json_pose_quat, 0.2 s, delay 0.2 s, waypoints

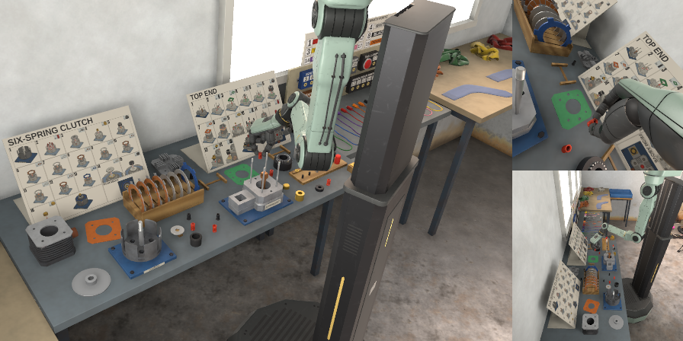R 405 -251 88, 2 -7 -100, 97 24 0, 0, tips 20 42 148, 21 70 150, 8 53 77, -14 50 69. Base. Camera -424 1201 1178, 41 -71 -58, -84 -54 8
{"arm": {"position": [0.405, -0.251, 0.088], "rotation": [0.028, 0.617, 0.786, -0.022], "gripper": 0.000, "thumb": [0.020, 0.042, 0.148], "index": [0.021, 0.070, 0.150], "middle": [0.008, 0.053, 0.077], "ring": [-0.014, 0.050, 0.069]}, "base": [0.000, 0.000, 0.000]}

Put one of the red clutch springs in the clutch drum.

{"arm": {"position": [0.412, -0.151, 0.108], "rotation": [0.024, 0.478, 0.878, -0.006], "thumb": [0.021, 0.052, 0.145], "index": [0.022, 0.061, 0.147], "middle": [0.008, 0.054, 0.076], "ring": [-0.014, 0.051, 0.067]}, "base": [0.001, 0.000, 0.000]}
